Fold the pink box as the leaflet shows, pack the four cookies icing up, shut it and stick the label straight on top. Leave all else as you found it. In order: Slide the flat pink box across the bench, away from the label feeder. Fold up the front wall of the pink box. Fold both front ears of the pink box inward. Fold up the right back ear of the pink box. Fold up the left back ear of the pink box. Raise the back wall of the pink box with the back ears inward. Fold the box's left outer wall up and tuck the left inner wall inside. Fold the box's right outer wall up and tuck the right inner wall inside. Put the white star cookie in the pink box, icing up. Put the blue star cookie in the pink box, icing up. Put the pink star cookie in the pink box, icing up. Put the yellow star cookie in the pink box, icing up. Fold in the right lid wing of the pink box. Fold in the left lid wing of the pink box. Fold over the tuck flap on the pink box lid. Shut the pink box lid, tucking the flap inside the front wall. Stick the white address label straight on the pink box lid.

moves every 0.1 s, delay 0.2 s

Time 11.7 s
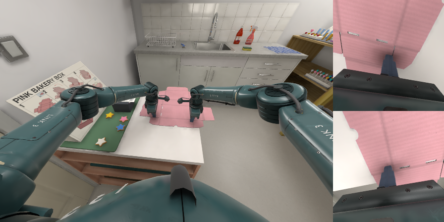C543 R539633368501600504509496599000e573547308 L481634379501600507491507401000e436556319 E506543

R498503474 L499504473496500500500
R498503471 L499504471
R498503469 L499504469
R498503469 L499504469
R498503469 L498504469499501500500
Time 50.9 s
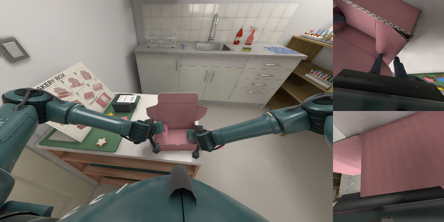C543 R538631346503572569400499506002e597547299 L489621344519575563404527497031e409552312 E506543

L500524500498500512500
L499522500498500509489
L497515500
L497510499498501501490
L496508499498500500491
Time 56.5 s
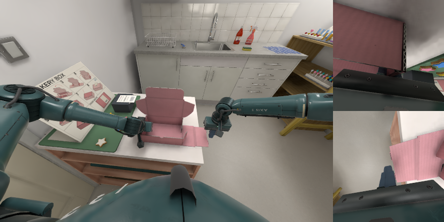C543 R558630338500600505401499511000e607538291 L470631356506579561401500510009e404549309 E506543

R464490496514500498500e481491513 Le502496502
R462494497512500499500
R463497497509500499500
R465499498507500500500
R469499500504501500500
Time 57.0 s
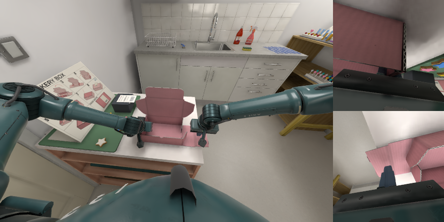C543 R537623336503595532401500511000e596533299 L471631356507579561401500511009e405547310 E506543

R474500501502501500500
R476500502
R479498503
R487488506
R494478511
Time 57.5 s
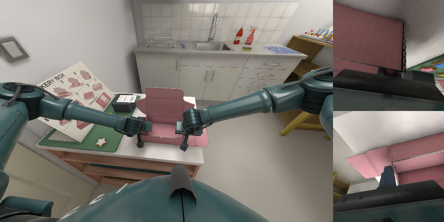C543 R522623336504593537401500512000e584536304 L471631356507579561401500511009e405547310 E506543

R495479518
R491488524
R488499526
R489509524
R492519516
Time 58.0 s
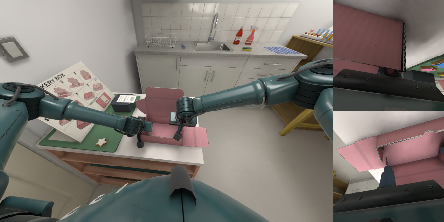C543 R517615345504593537401499512000e580533305 L471631356507579561401500511009e405547310 E506543

R497525508
R506518502
R513506500
R516500498e511495497
R515498498
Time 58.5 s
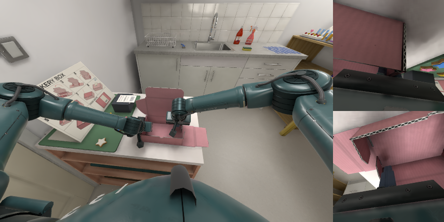C543 R516623351504593537401499512000e578539306 L471631356507579561401500511009e405547310 E506543

R506488498
R500478497499500500500
R508477493497500500500
R524484488495500500500
R539493484492500501500
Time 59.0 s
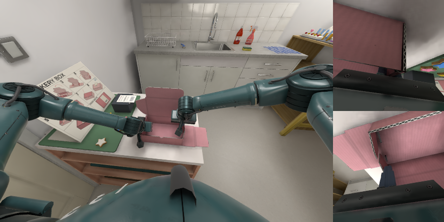C543 R520617350504593537401499511000e583533304 L471631356507579561401501511009e405547310 E506543

R547502482490500501500
R550510484487500501500
R550516488486500502500
R548521492485500502500
R544525494486500501500
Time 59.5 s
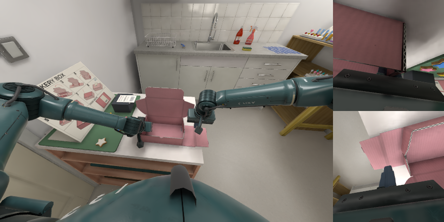C543 R543617342502598520401500511000e603533294 L471631356507579561401500511009e405547310 E506543

R532528496489500501500e508514495
R520528497493500501500e500513500 Le499502499
R509518498497500500500
R503507499
hold
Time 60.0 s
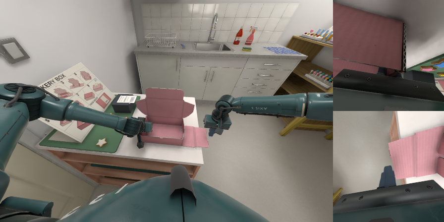C543 R560630340499600501401499512000e607540291 L471632356507579561401500511009e405548310 E506543

hold
R498506500
R496512499
R497514499
R497512499
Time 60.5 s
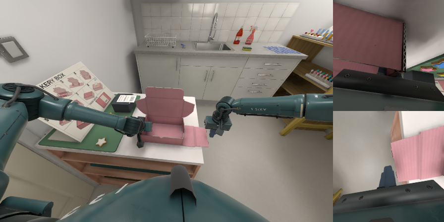C543 R560632339499600500401499512000e606541292 L471631356507579561401500511009e404548310 E506543

R496508500
R494503501
R493500501
R493498501
R494493501500500503500
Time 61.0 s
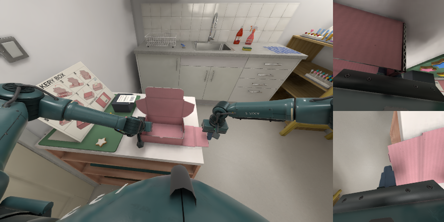C543 R558637339499600500401499512000e605543293 L471631356507579561401500511009e404548310 E506543

R494487501501500507500
R493485501502500513500
R491485500502500518500
R488486501503500522500
R485487501503500523500
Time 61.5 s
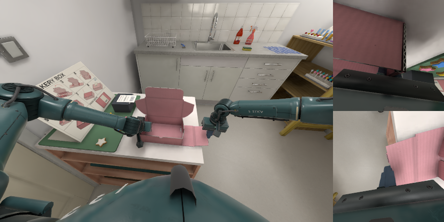C543 R555632340487599502402487512000e610543289 L470631356506579561401500511009e404548310 E506543

R481487502503500518500 L504499499500500499500
R477489503502500510500
R475491503500500500500
R475494503498500491500
R479498503498500485500e470482528
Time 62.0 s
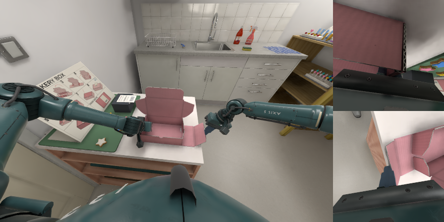C543 R547625341461592505409460511000e613546285 L470631356506579561401500511009e404548310 E506543

R483503502498500482500
R491510501498500481500
R500516499498500482500
R507519499498500487500
R510519498499500492500
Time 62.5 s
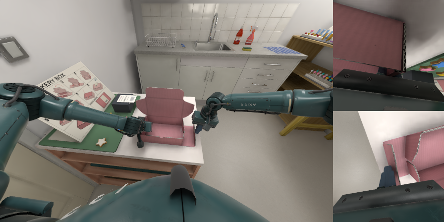C543 R540627341489599502401489512000e598540298 L470631356506579561401500511009e405548310 E506543

R508513499
R503505499500500499500
L500500500
R500500500
hold
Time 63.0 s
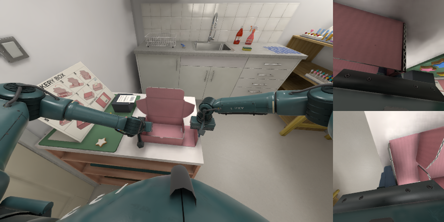C543 R543633341499600500401499512000e595542299 L471631356507579561401500511009e405548310 E506543

R499503502
R499506503500499500500
R497505502
R495503501
R494501501
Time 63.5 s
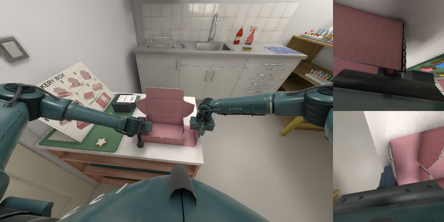C543 R543635342499600500401499511000e595543300 L471631356507579561401500511009e405548310 E506543

R492500501
R492494501500500502500
R493486501500500504500
R491482501501500508500
R489481501502500511500
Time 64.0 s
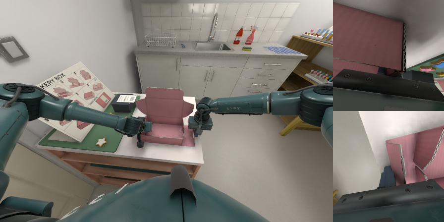C543 R540632342497600500401497511000e594542300 L470632356506579561401500510009e404548310 E506543

R485482502502500511500
R482483502501500508500
R478485502500500502500
R476488502499500496500
R476491503499500490500
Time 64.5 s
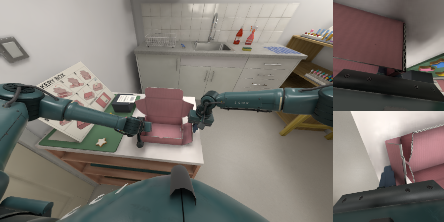C543 R533623343485599502402484511000e596540299 L470632356506579561401500510009e404548310 E506543

R479493503499500487500
R487496501500500491500
Re489494504
hold
R500500501500500500500
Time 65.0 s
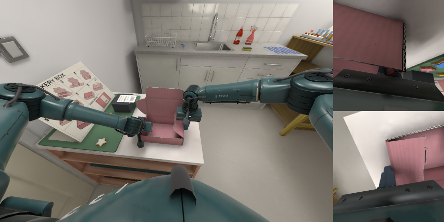C543 R525620343500600501401499511000e583536304 L471632356507579561401500510009e405548310 E506543

hold
hold
R503493503508500500511
R506486507517500500540
R507485509523501503540
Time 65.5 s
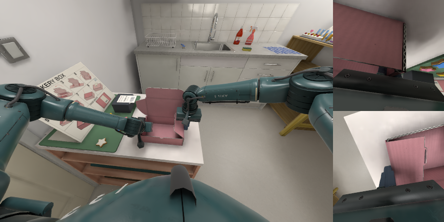C544 R526620344500600505401499511001e584535304 L471632356507579561401500510009e405548310 E506543

R507491509524501506540
R505497509525502509540
R502500510524503511540
R499505509521504513540
R496507509519504515534
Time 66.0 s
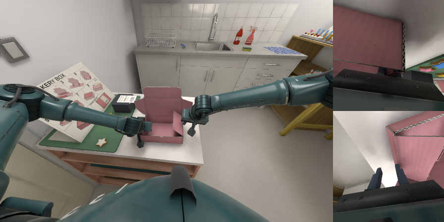C543 R529616348492590542402486511041e593530299 L470632356506579561400501509009e404548309 E506543

R493508507515503517500
R489508506510501517500
R489507505505502511492
R486502504502501505472
R484500503
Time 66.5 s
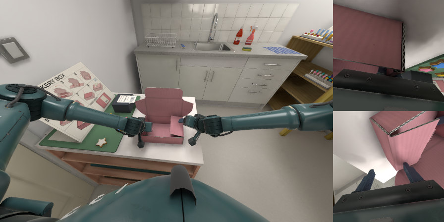C543 R526619351471571565411456509076e605546293 L470632356505579561400500509009e405548310 E506543

R486500502500501500470
R488500502500501499500
R490501502500500497485
R494504501499500491500
R495506499498499486496
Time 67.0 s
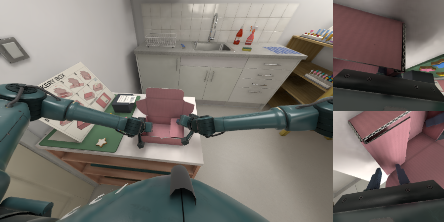C543 R519619352472570565410456509035e600548296 L470632356506579561401499510009e405548310 E506543

R497508499497499483500
R497511499497499482497e468489516
R498515499497499483500
R499520498497499485500
R499524498497500489500
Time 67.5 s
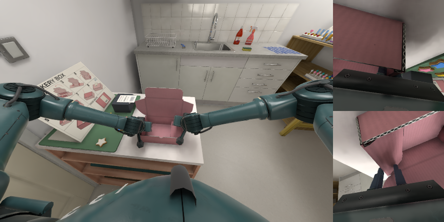C543 R519620353495577564402486510029e586541304 L470631356505580560400499510009e405547310 E506543

R500526498497500491489
R501519498
R503513497498499499490
R506512497498499499490
R507512497497500498491
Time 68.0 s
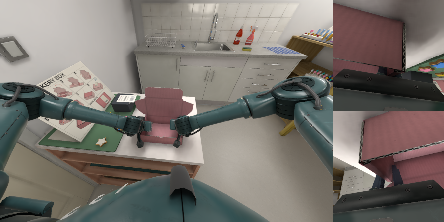C543 R520626353505577563401498511020e579542306 L470632356505580560400499510009e405548310 E506543

R506512497497500497500
R503512498497500497495
R502515498
R502517498
R502518498
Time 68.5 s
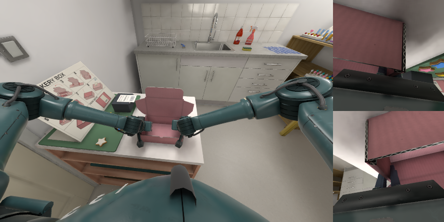C543 R521625353504577563401497510011e581542306 L470631356506580560400500510009e405547310 E506543

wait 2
R502520498 L503501501
R502523498 L502504502
R502526498 L502507503
R501528498 L502509504
R501527498 L501512504
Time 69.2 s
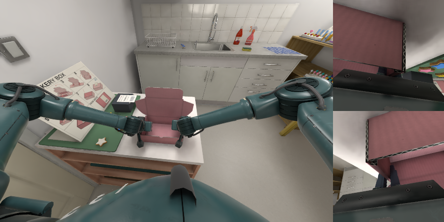C543 R522627353505577563400498510010e580543307 L470632357506580560401500510009e405548311 E506543

R501526498 L500515505
R500523498497500500496
R501522499498500499510 L499516504502500500510
R502522499497500496500 L498517504502500504500
R504515501499500493500 L495516504502500507500
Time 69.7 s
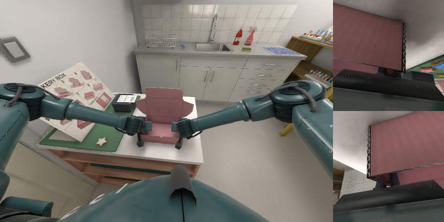C543 R522630354506578563401500510010e579546307 L470632358507580560401500511009e405548312 E506543

R504514502500500494500 L496515504503499505500
hold
L497515504
L497515504502499501500
hold
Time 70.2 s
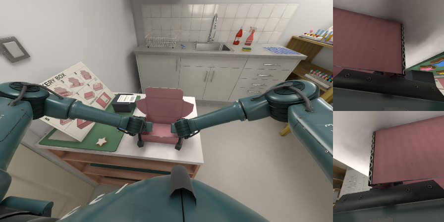C543 R522631352510580559401506509020e577545308 L470632358503580560401495512019e407548312 E506543

hold
R501506503503501501510 L498508504502499499510
R500498503503501503515 L499500503502499497516
R499488501503501504500 L499489501502499496500
R499477497501500503500 L499479496500499497500
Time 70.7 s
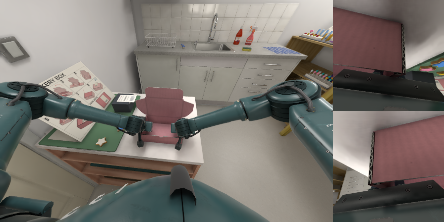C543 R522631351509580559401504510029e578545307 L470632357504580559401496512024e406547311 E506543

R499468491499500502500 L498470491498499498500
R501465490497500501496 L496467490496500500504
R508467491495500501500 L489469491492500501500e489472491
R518469493495500501483 L481473492488500502511
R532472496496500501500 L470477495484500502500
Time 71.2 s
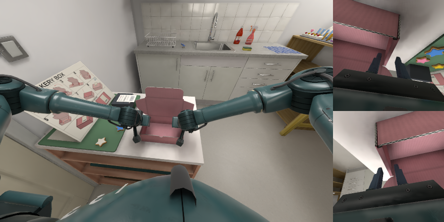C543 R523615347505583556400500510031e585534304 L468617353506584554401500511039e399537306 E506543

R542475499497500500478e538477477 L463482498482500502504
R549477501497500500500e540479472 L471489500486500501500
R548479501497500500500 L484495500492500501500
R532488501 L493499500496499501500
R511496501
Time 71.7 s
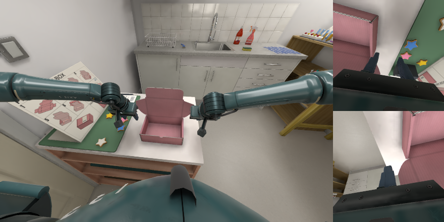C543 R545602346504586551400499510000e605523291 L454609351504595532401500511052e391529299 E506543

L499502501500500500500
hold
hold
hold
L500501499
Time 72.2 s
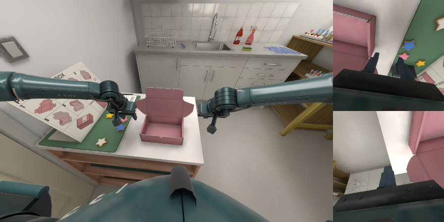C543 R547601347505586550400500510000e607523289 L453609352504595531401500511052e391529299 E506543

hold
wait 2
R501500500 L501500500
R504500499 L503500499 B500503500
R506500499 L506500499 B500506500
R508500499 L508501498 B501509500
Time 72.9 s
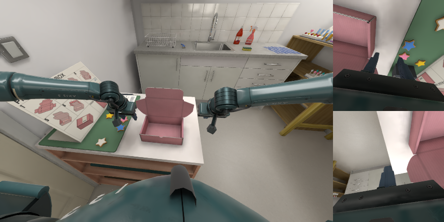C543 R548601347505586550400500510000e607523288 L453609351503595531401500510052e391529299 E506543

R510501498 L510501498 B501511500
R512501498 L512500498 B501512499
R513500498 L513500498 B501514499
R513500498 L514500497 B501515499
R513501498499500500500 L513500497 B501515500
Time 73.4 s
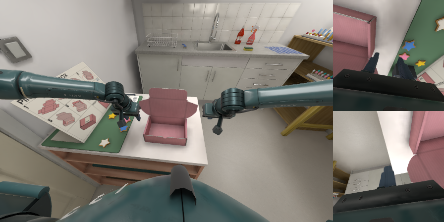C543 R554601346505586550400500510000e611523285 L459609350503595531401500510052e395529302 E506543

R513500497 L512500498 B501513500
R512500497 L512500498 B501512500
R511501498 L511500498 B501511499
R508501499 L508500498 B500509500
R505500499 L505500499 B500506500
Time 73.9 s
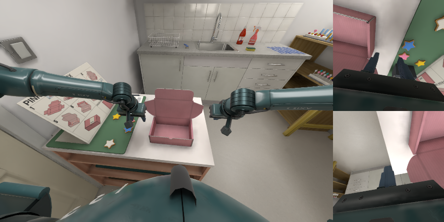C543 R559601345504587550400500510000e616524280 L465609349503595531401500510052e399529305 E506543

L503500499
R502500500
hold
hold
hold
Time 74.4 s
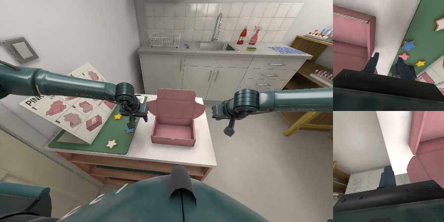C543 R562601344505587550400500510000e617524278 L467609348503595531401500511052e400529306 E506543

L478502491498493500500
L455504481496486500500
L445506476495483499500
L447507476495484499500
L450508478496485500500
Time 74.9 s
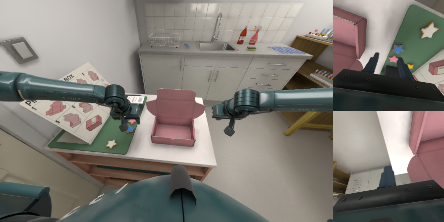C543 R562601344505587550400500510000e617524279 L452611342499596527400501494052e389531297 E506543

L454511480496487500500
L461519484497491501500
L471523488498495501500
L484516493
L495506498500499500500
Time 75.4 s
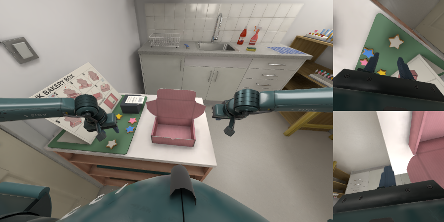C543 R562601344505587550400500510000e617524278 L430619332495598520403500474052e376537281 E506543

hold
hold
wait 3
L500499501
hold
hold
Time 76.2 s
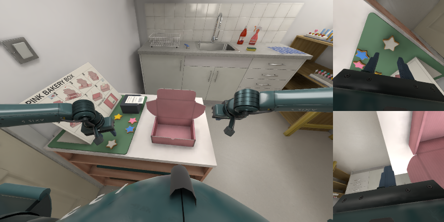C543 R562601344505587550400500510000e617524278 L428620332494598520404500474052e376537280 E506543

hold
L500518499
L500534499e503515509
L499535499e505517506
L499525500e503511505
L500513500e502506503
